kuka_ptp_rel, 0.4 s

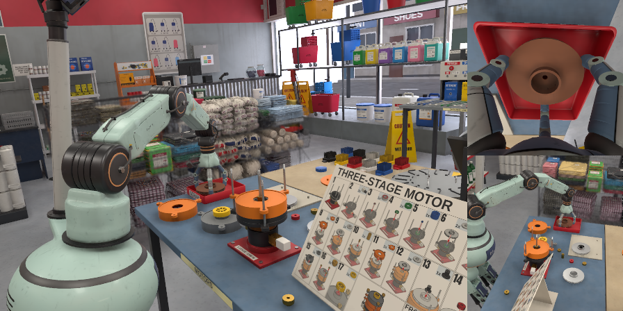R joints -40 61 54 -6 60 -18, 487 438 837, -1 0 -100, 48 88 -1, 117, tips 0 -68 147, 60 33 147, -56 31 147. Torso joints 273. Base. Camera -186 -898 1327, 50 83 -24, 85 -53 -8

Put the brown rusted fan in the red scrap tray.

PTP_REL {A1 0.18, A2 1.97, A3 -0.83, A4 -0.04, A5 -1.13, A6 -0.05}
GRIP(102.7)
SET_thumb({thumb_x 0.0, thumb_y -10.8, thumb_z -0.3})
SET_index({index_x 14.7, index_y 8.8, index_z 0.5})
SET_middle({middle_x -12.9, middle_y 7.7, middle_z 1.0})
